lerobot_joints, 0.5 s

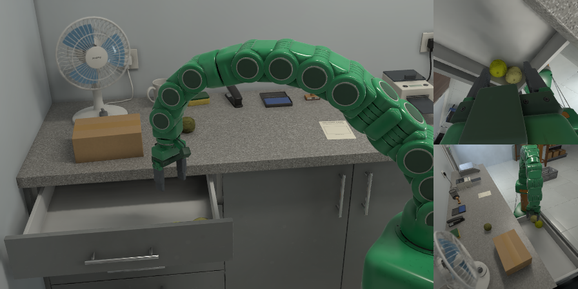R joints -19 17 -3 14 4 24 26, 727 288 928, 1 0 -100, -6 -100 0, 75. Camera -233 1212 1716, 57 -68 -45, -77 -63 -3
{"j1.pos": -19.3, "j2.pos": 16.7, "j3.pos": -3.0, "j4.pos": 14.2, "j5.pos": 3.7, "j6.pos": 24.1, "j7.pos": 26.5, "grip.pos": 80}

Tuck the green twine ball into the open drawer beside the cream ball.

{"j1.pos": -14.4, "j2.pos": 17.0, "j3.pos": -1.0, "j4.pos": 11.4, "j5.pos": 0.1, "j6.pos": 26.5, "j7.pos": 18.7, "grip.pos": 80}
